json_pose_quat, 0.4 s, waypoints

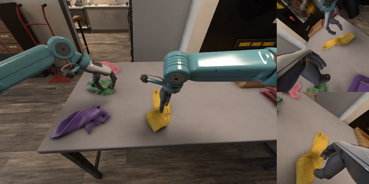R 493 -108 912, -25 11 -96, 88 -40 -27, 44, tips 15 17 124, 21 76 125, 4 77 125. L 572 147 953, 0 0 -100, -46 89 0, 26, tips 15 -26 124, 21 -67 125, 4 -67 125. Base. Head 0 43. Camera 188 0 1280, 73 0 -68, 0 -100 0
{"right": {"position": [0.493, -0.108, 0.912], "rotation": [0.115, -0.832, -0.537, 0.078], "gripper": 0.044, "thumb": [0.015, 0.017, 0.124], "index": [0.021, 0.076, 0.125], "middle": [0.004, 0.077, 0.125]}, "left": {"position": [0.572, 0.147, 0.953], "rotation": [0.000, 0.235, -0.972, 0.000], "gripper": 0.026, "thumb": [0.015, -0.026, 0.124], "index": [0.021, -0.067, 0.125], "middle": [0.004, -0.067, 0.125]}, "base": [0.000, 0.000, 0.000], "head": [0.000, 0.749]}

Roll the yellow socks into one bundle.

{"right": {"position": [0.449, -0.089, 0.916], "rotation": [-0.088, -0.858, -0.504, -0.051], "gripper": 0.045}, "left": {"thumb": [0.015, -0.027, 0.124], "index": [0.021, -0.068, 0.125], "middle": [0.004, -0.068, 0.125]}}
